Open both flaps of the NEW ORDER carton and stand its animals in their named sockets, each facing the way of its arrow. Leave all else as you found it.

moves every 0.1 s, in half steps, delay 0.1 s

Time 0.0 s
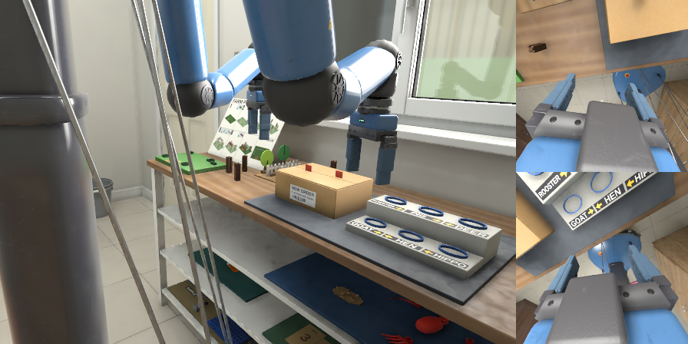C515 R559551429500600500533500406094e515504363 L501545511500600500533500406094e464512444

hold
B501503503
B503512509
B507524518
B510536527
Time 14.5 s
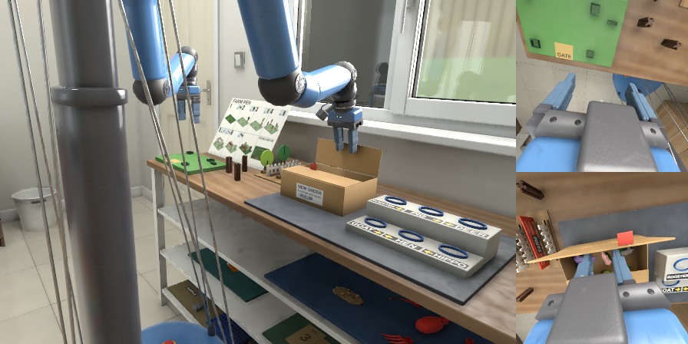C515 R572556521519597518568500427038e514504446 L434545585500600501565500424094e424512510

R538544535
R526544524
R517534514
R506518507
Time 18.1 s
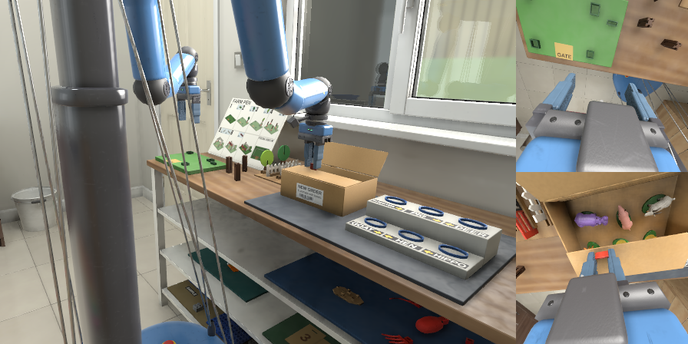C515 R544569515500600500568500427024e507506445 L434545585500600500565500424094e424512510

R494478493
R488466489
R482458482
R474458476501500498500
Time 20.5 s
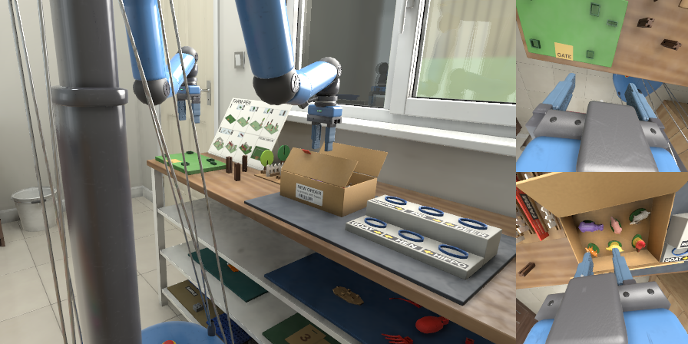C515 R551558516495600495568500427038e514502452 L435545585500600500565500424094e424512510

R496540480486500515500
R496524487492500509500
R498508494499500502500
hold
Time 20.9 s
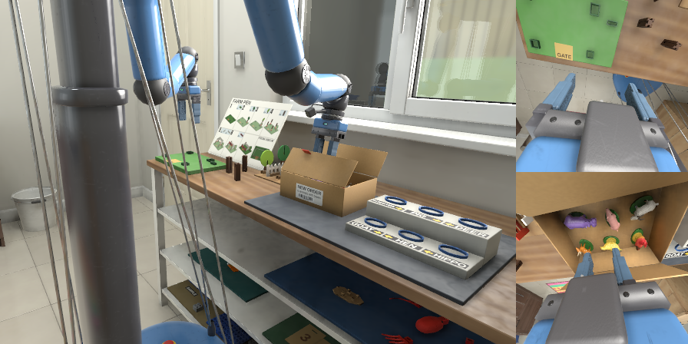C515 R551565513484598486568500427038e517500455 L435545585500600500565500424094e424512510

hold
hold
R492486494505500494500
R483470484511500488500
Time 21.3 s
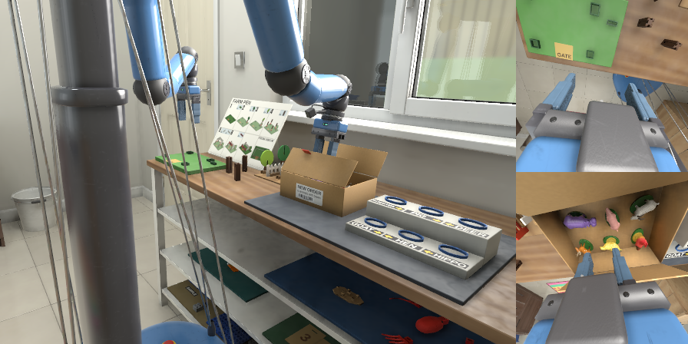C515 R551565513485598486568500427038e517500454 L434545585500600500565500424094e424512510

R470460469518500482500
R461456460520500477500
R452466450517500480500
R445482441514500485500
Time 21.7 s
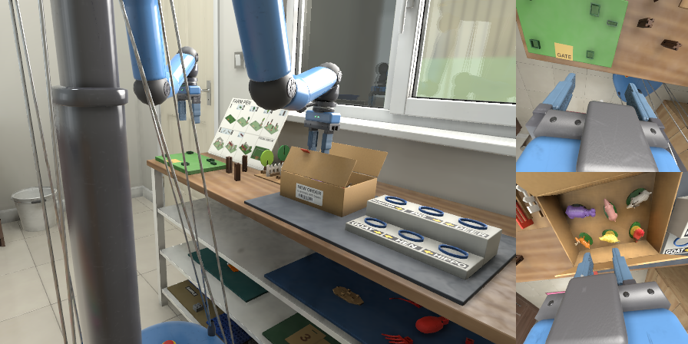C515 R545557507497600498568500427038e507508440 L435545585500600500565500424094e424512510

R442508440508500491500
R444530444
R454544457500500500500
R468550470
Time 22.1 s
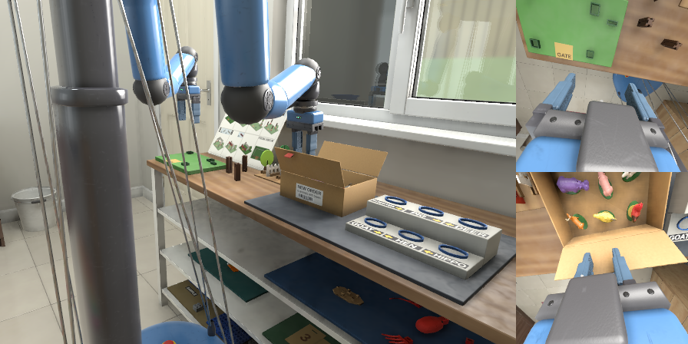C515 R532559494505600505568500427038e494513419 L434545585500600500565500424094e424512510

R480540481500500500500
R491526490
R502506499
R511488507
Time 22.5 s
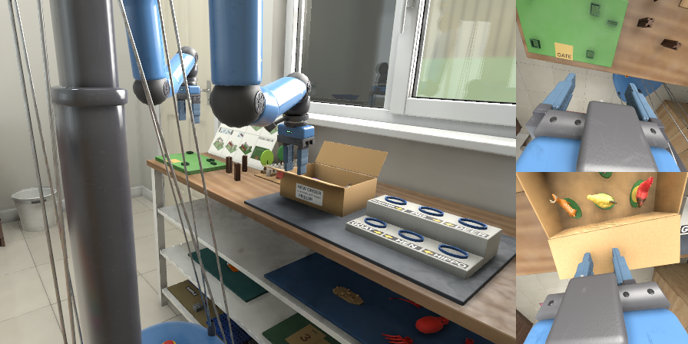C515 R528567490505600505568500427038e492513415 L434545585500600500565500424094e424512510

R527474519
R542462529
R559460543
R572464553
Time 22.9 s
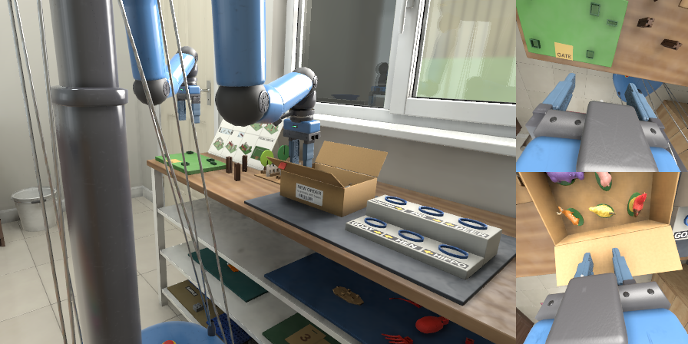C515 R534562494505600505568500427038e495513421 L434545585500600500565500424094e424512510

R580472557
R583478561
R578482558
R570484554
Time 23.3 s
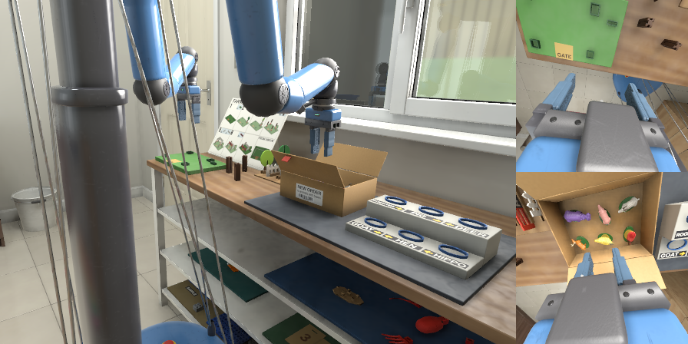C515 R553555508505600505568500427038e509507441 L435545585500600500565500424094e424512510

R554488540
R535490525
R516494512
hold
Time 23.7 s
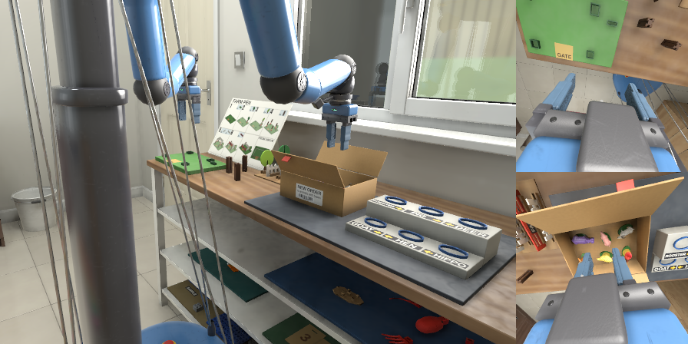C515 R563553516505600504568500427038e515503448 L435545585500600500565500424094e424512510

hold
hold
hold
R492494500498496501500
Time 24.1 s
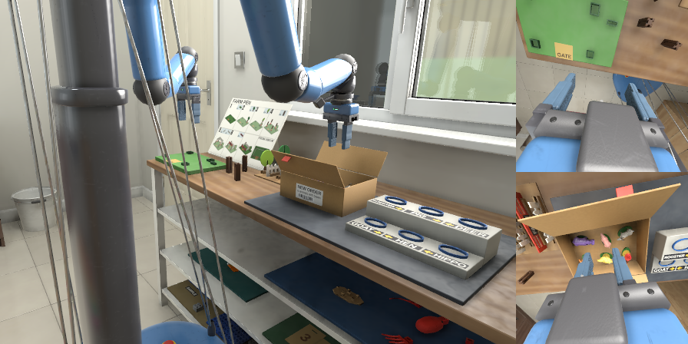C515 R563553516505600505568500427038e515503448 L434545585500600500565500424094e424512510

R479492498497488503500
R451502496493474506500
R421518494488460510500
R402536494483448511500
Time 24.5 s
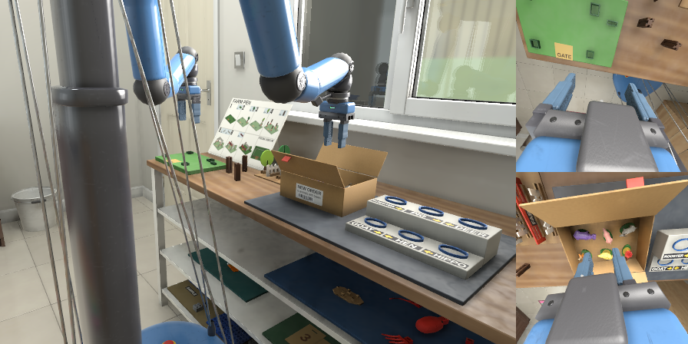C515 R558552516502600502575500434038e513504448 L435545585500600500565500424094e424512510

R400552493483446511490
R421556494486458508500
R449554497489472505500
R476540497494486502500
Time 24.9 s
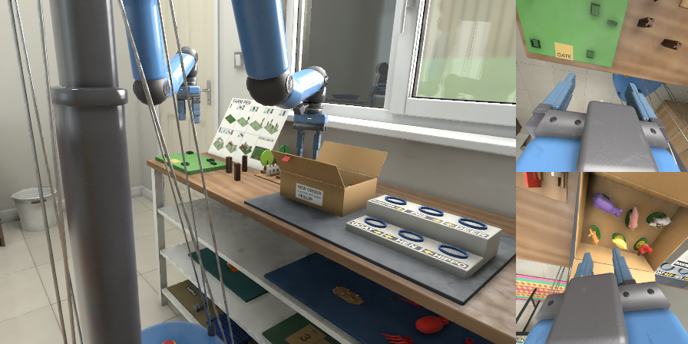C515 R538562515496599490594500466038e507505448 L434545585500600500565500424094e424512510

R493524498
R498512499
hold
hold
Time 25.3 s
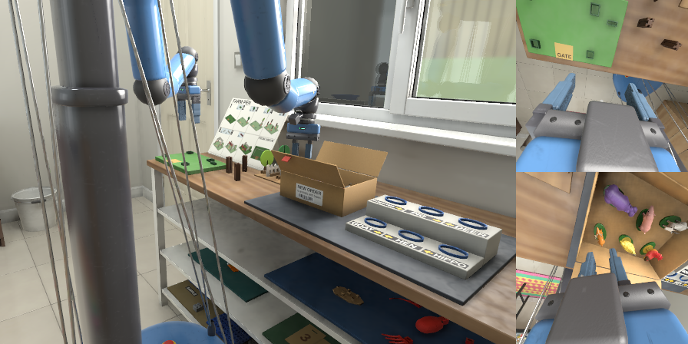C515 R535569514496599487596500472028e506505449 L435545585500600500565500424094e424512510

hold
hold
R502516499500498500500
R502534501500496500500
R501550502
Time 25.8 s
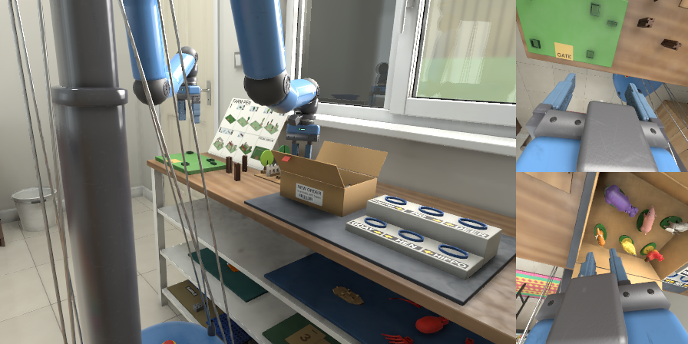C515 R535572514496599487596500473028e506505449 L434545585500600500565500424094e424512510

R500558500
R500552500
R500538500500500500497
R498524501
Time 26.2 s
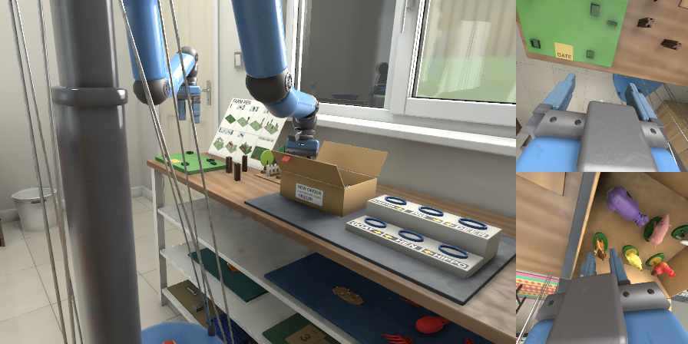C515 R535582514496599486596500473028e507504451 L435545585500600500565500424094e424512510

R498514501
hold
R500500500500500500497
hold
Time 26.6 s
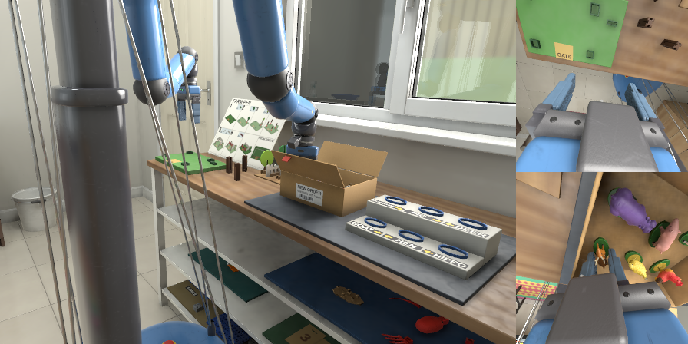C515 R535586514496599486596500473022e507503452 L434545585500600500565500424094e424512510

R500498500500500500497
hold
R500500500500500500497
hold
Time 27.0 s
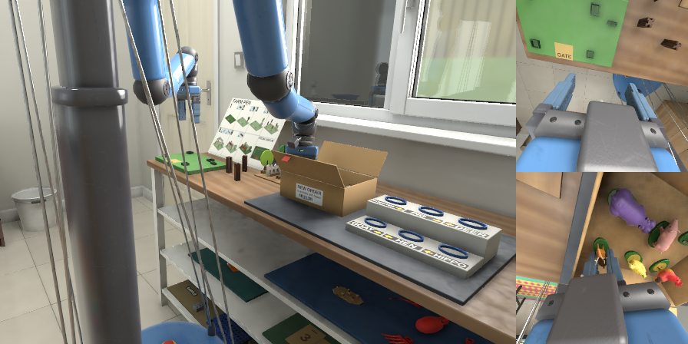C515 R535586515496599486596500473017e507503452 L435545585500600500565500424094e424512510

R500500500502500499497
hold
hold
hold
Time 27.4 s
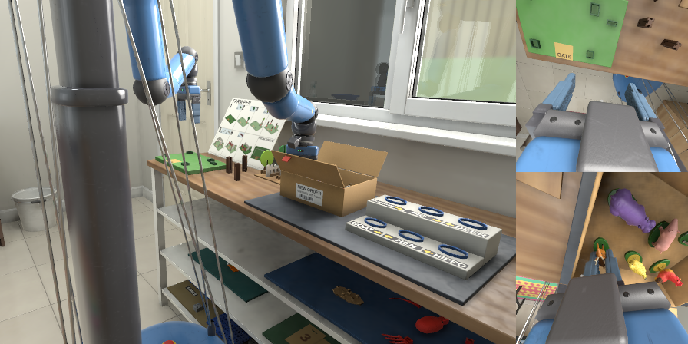C515 R535586515497599487596500473016e507503452 L434545585500600500565500424094e424512510

hold
hold
R500502500
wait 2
R499486498
R499464498
R503438497500498500500
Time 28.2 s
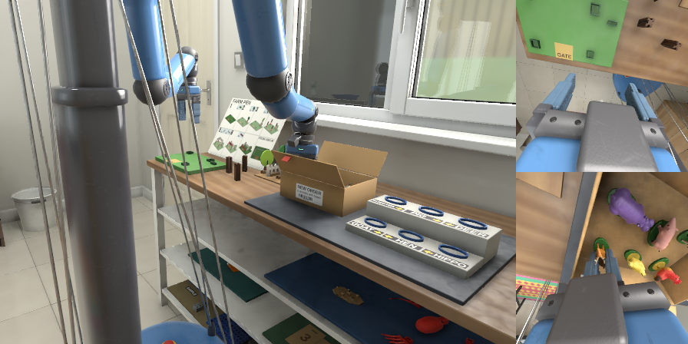C515 R535582515497599487596500473016e507504451 L435545585500600500565500424094e424512510

R508420491
R524426476498492501500
R545444455498484501500
R568462434501480502500
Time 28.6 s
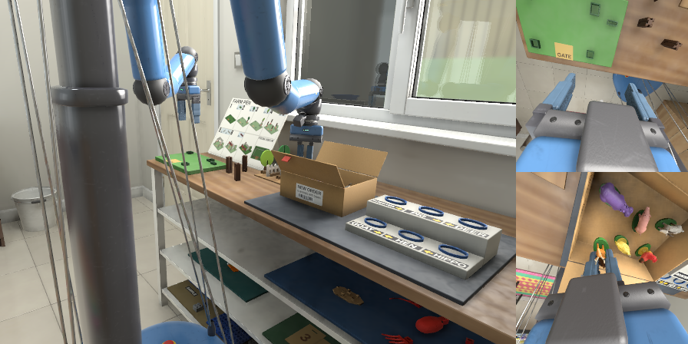C515 R540567509498599487598500480016e507506445 L434545585500600500565500424094e424512510

R582476419501474502500
R589482413500472500500
R591484412498472499500
R589488413498472499500
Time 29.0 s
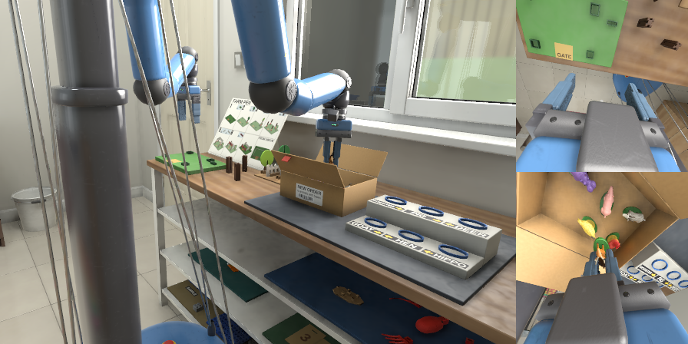C515 R557562493499599487600501497016e508508438 L435545585500600500565500424094e424512510

R589492413499470498500
R591496412499470498500
R591500412500472500500
R591500412500472500500
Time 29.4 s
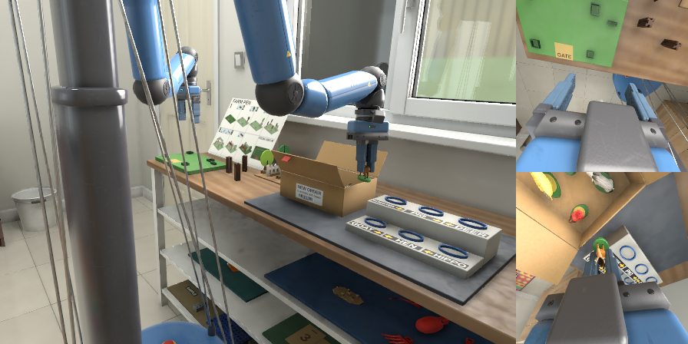C515 R576561474502599487598500519016e512509432 L434545585500600500565500424094e424512510

R593500412499470498500
R593500412499470498500
R591500412499472498500
R591500412499472498500
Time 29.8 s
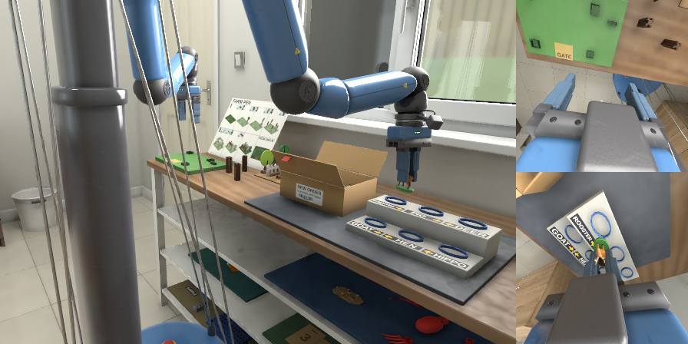C515 R596561455505599488592500540016e519507429 L435545585500600500565500424094e424512510

R591500412499470498500
R588502417499472498500
R580508424499476498500
R558518443499482498500
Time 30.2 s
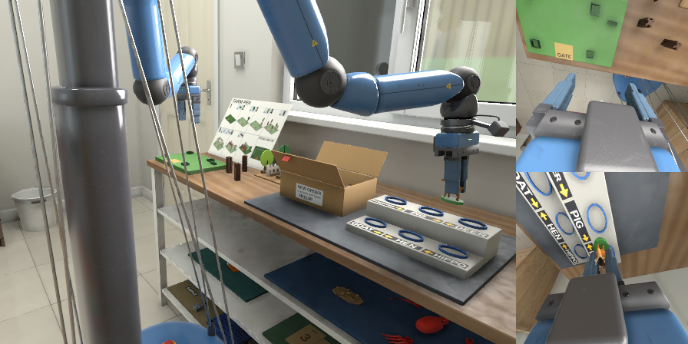C515 R617562434508599489580500560016e534502424 L435545585500600500565500424094e424512510

R536526466500488500500
R517526487
R507518496499498498500
R500510500
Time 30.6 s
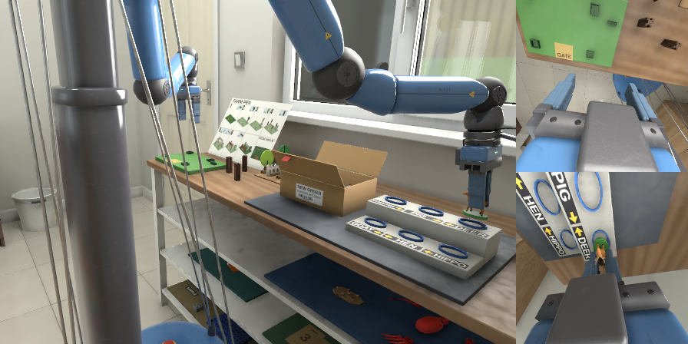C515 R622567429508599490577500564016e538500423 L435545585500600500565500424094e424512510

hold
hold
hold
hold
R498508501
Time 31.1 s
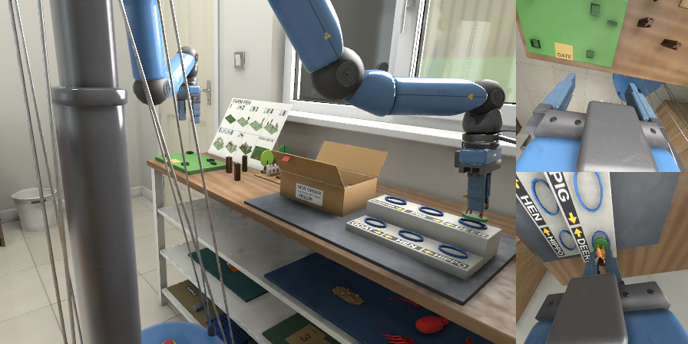C515 R622568429509599490576500564016e538500423 L435545585500600500565500424094e424512510

R497514503
R499516502
R501512502
R500510500
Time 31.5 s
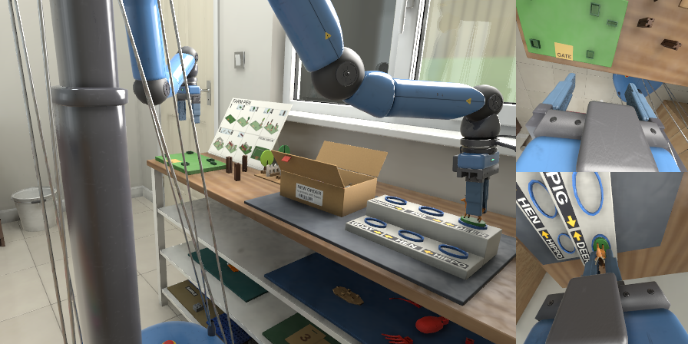C515 R621571430509599490576500564016e538500423 L434545585500600500565500424094e424512510

R500508500500500500512
R500506500
hold
hold
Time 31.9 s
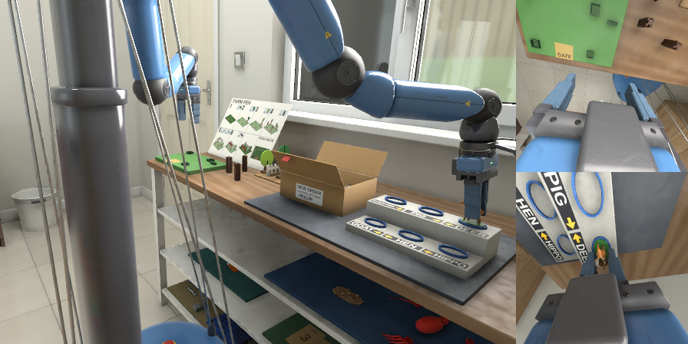C515 R621572430509599490576500564028e539499423 L434545585500600500565500424094e424512510

hold
hold
hold
hold
hold
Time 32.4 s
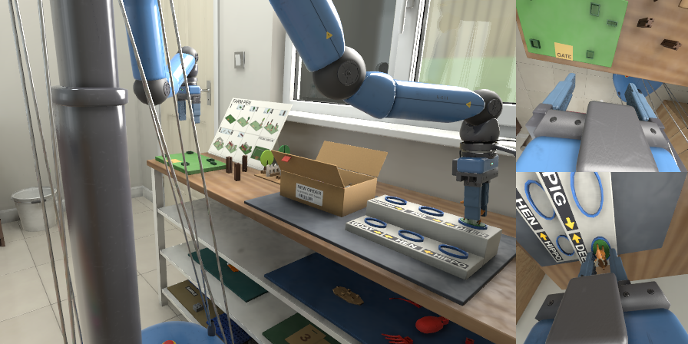C515 R621572430509599490576500564028e539499423 L435545585500600500565500424094e424512510

R500498500
hold
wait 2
R498482499
R498462501
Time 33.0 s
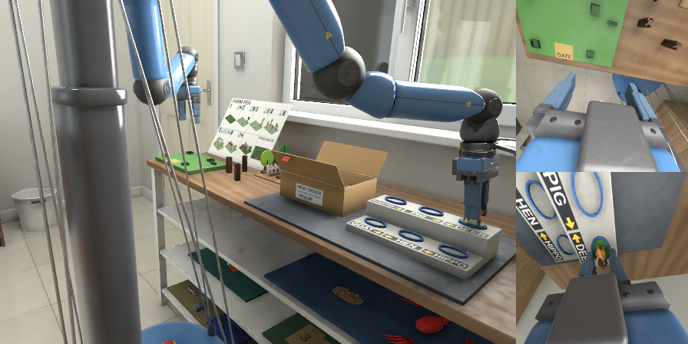C515 R621572430509599490576500564028e539499423 L435545585500600500565500424094e424512510

R497438503500504500500
R488424510500510500500
R467438529500526500500
R444466550498546501504
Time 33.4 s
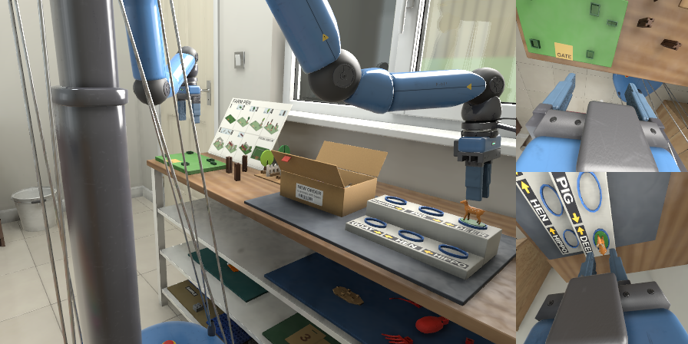C515 R620560431509599489579500562028e536501423 L435545585500600500565500424094e424512510

R423492571499564502500
R412508583500574500500
R405516587500578500500
R403518588501580502500
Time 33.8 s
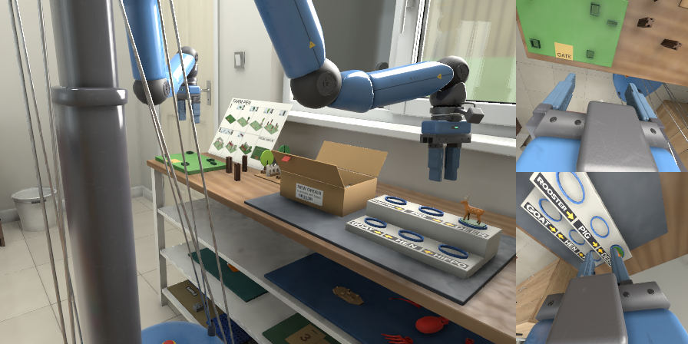C515 R602557448503599486599499514032e525506428 L435545585500600500565500424094e424512510

R405518587501580502500
R406516589501580502500
R406518591501580502500
R406520591501578502500
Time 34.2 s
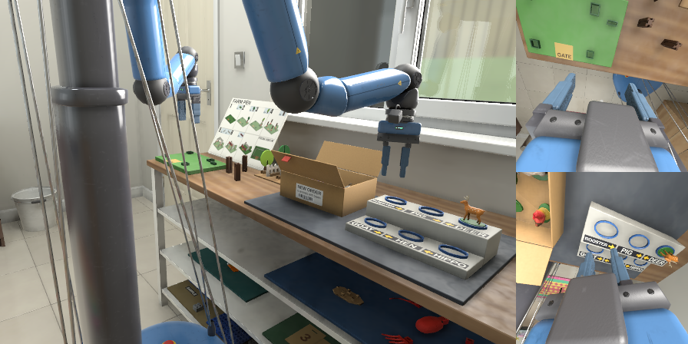C515 R584560465495599487593500462032e518507431 L435545585500600500565500424094e424512510

R411522585500574500500
R420526576500566500500
R441538555502548501500
R466546533502528501500
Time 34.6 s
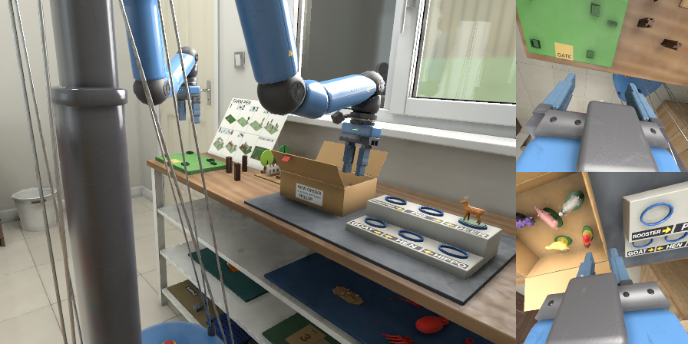C515 R563566485489599492555499417032e511509434 L434545585500600500565500424094e424512510

R486538515502514501500
R497524505
R500512500
hold
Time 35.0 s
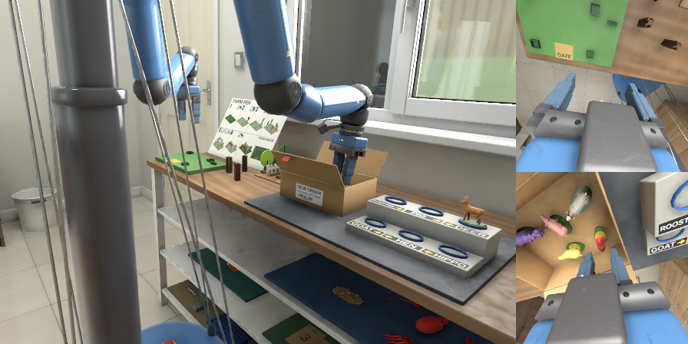C515 R560573487488599494547500412032e511509435 L435545585500600500565500424094e424512510

hold
hold
hold
R500510500
R500524500
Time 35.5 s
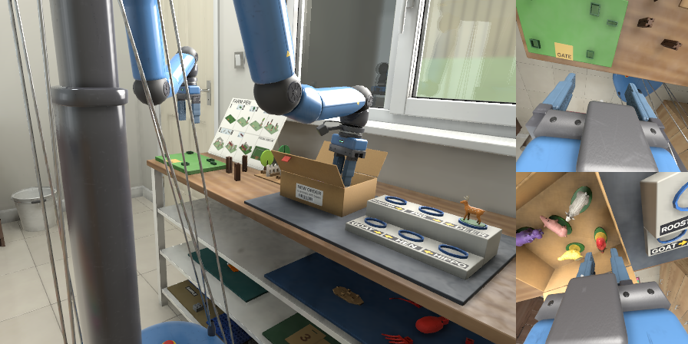C515 R560573487488599494547501412032e511509434 L434545585500600500565500424094e424512510

R500534500
R500540500
R500538500
R500532500500500500497
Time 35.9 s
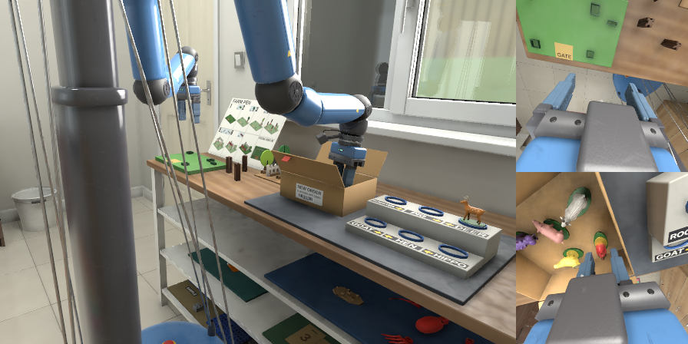C515 R560580487487599494547501412032e512508435 L434545585500600500565500424094e424512510

R500522500
R500512500
hold
R500500500500500500497
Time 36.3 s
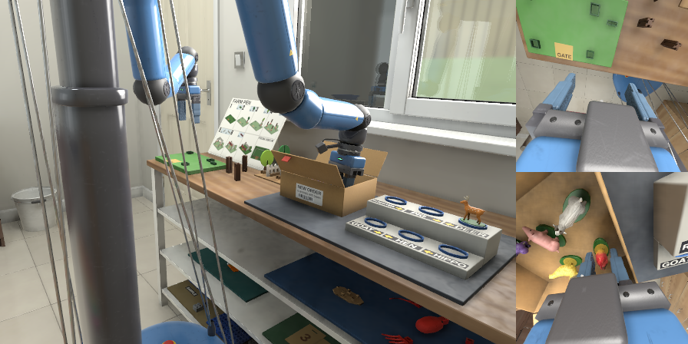C515 R560586487487599494547500412029e513508436 L435545585500600500565500424094e424512510

hold
R500500500500500500497
hold
R500500500500500500497
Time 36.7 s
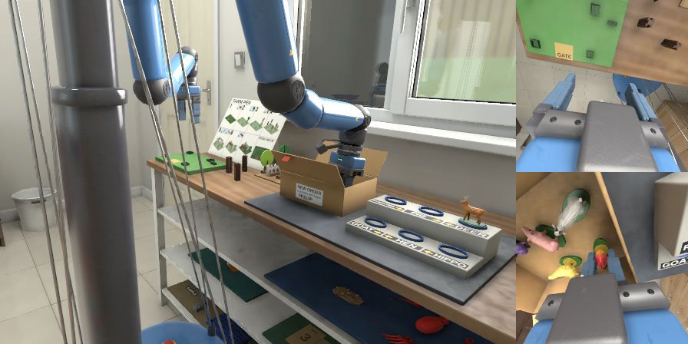C515 R560586487487599494547500412023e513508436 L434545585500600500565500424094e424512510

hold
R500498500500500500497
hold
R500496500
R500482500
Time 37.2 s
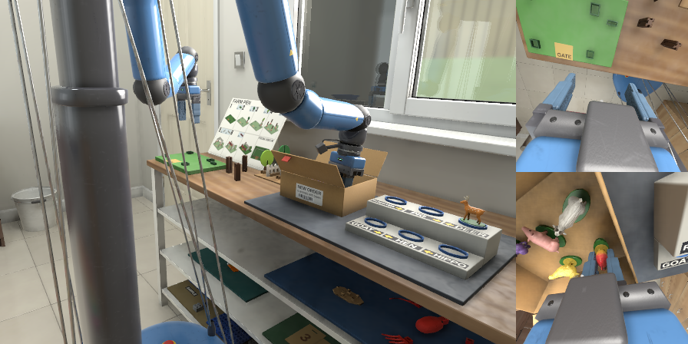C515 R560586487487599494547500412020e513508436 L435545585500600500565500424094e424512510

R500464500
R501434498500504500500
R507412494500510500500
R520412484500526500500
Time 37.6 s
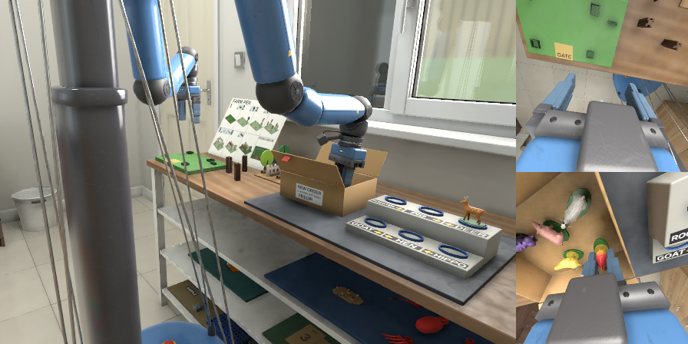C515 R560575487487599494545501411020e511509434 L435545585500600500565500424094e424512510

R538426472498546501500
R553452461498568501500
R565478453500584500500
R572494449500590500500
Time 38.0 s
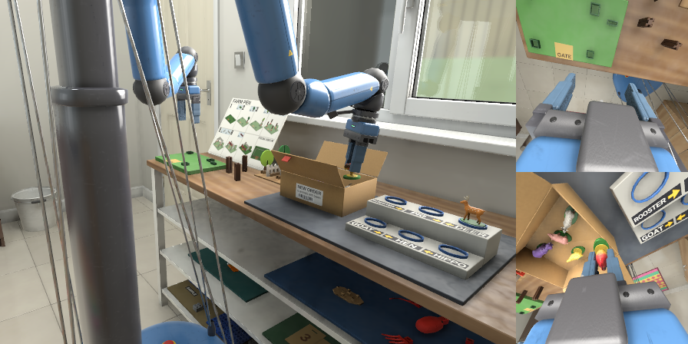C515 R568561482486599498514500401020e514508433 L434545585500600500565500424094e424512510

R572500449498592501500
R571502452498588501500
R564506456500580500500
R547518467500560500500
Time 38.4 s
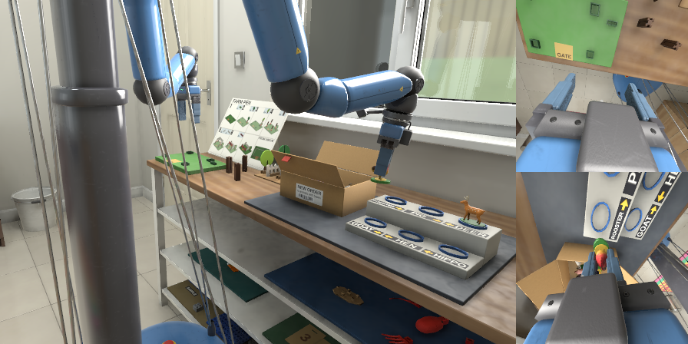C515 R584561471488599507448500415020e520507430 L435545585500600500565500424094e424512510

R530528481499536498500
R514526492499518498500
R503518497
R499510498
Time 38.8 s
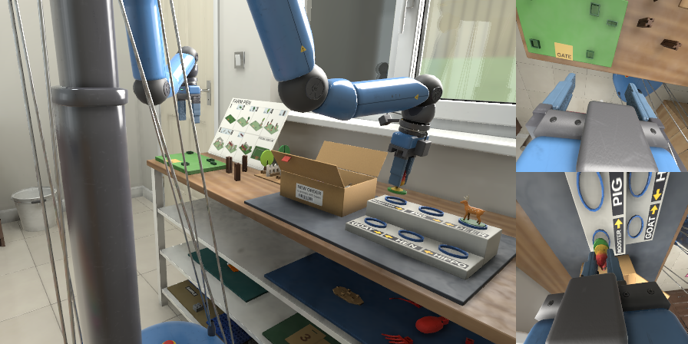C515 R591566466491599511424500436020e523506428 L435545585500600500565500424094e424512510

hold
hold
hold
hold
R498506501
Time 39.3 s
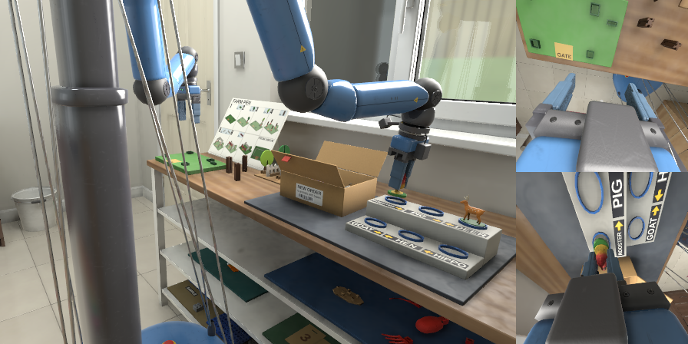C515 R591567466491599511423500436020e523506428 L435545585500600500565500424094e424512510

R496514499
R498516499
R500514500
R500512500
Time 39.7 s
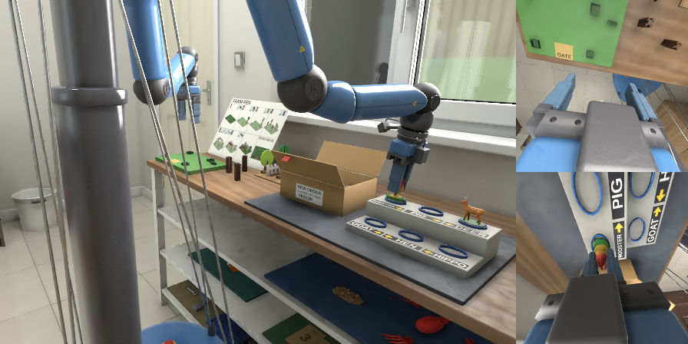C515 R591570466491599511423500436020e523506428 L434545585500600500565500424094e424512510

R500510500500500500512
hold
hold
hold
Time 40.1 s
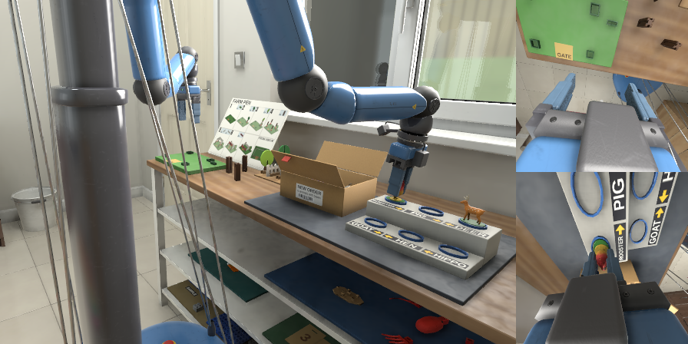C515 R591572466491599511423500436020e523506428 L434545585500600500565500424094e424512510

hold
hold
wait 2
R500484500
R500466500
